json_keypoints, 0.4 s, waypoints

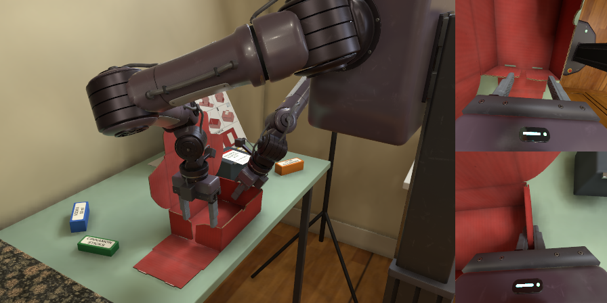R 438 -133 38, 51 5 -86, 10 -100 0, 9. L 394 95 84, -4 -8 -100, -99 -12 5, 71. Base. Camera -167 759 632, 54 -75 -39, -81 -59 1
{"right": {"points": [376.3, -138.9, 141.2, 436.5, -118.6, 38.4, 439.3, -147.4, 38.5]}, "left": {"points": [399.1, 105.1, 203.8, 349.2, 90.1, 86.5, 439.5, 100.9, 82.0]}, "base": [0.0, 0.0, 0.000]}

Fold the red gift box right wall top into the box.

{"right": {"points": [377.2, -140.3, 127.4, 437.4, -121.2, 24.6, 440.1, -147.6, 24.6]}, "left": {"points": [398.3, 106.4, 191.6, 346.6, 91.7, 74.5, 439.8, 103.1, 69.6]}, "base": [0.0, -0.1, 0.000]}
